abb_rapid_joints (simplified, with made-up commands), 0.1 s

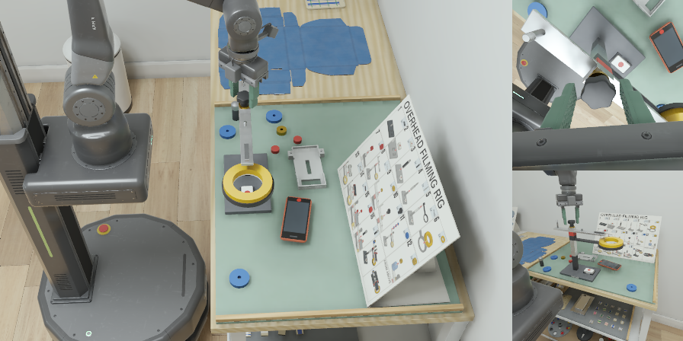R joints -6 15 102 0 63 140, 423 -24 298, -1 0 -100, 73 -69 -1, 48. Torso joints 483. Base. Camera 411 -1125 1285, 2 66 -75, 100 -4 -1
MoveAbsJ [-6.4,15.0,102.4,0.2,63.0,139.7], v10, fine, tool0;
g_MoveTo 48.3;
Set_torso [483.2];
Set_base [0.0,0.0,0.0];

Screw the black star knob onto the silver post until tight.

MoveAbsJ [-6.6,14.9,102.6,-0.2,62.7,140.7], v20, fine, tool0;
g_MoveTo 56.2;
Set_base [0.0,-0.1,0.0];
